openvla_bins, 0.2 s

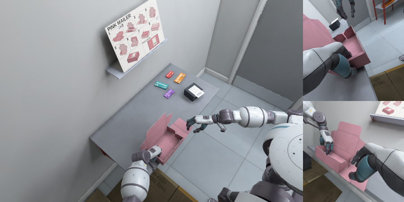R 294 205 1387, -44 64 63, -87 -48 -11, 32, tips 21 32 153, 30 86 155, 6 84 155. L 29 405 1363, 4 60 80, -59 66 -47, 3, tips 20 -46 152, 30 -69 153, 6 -72 153. Base. Camera 2212, -5 -59 -81

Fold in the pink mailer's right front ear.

148 119 143 161 106 117 86 129 126 128 128 130 128 128 131 128 128 128 128 128 128 128 0 128 128 128 128 128 128 128 128 128 128 128 128
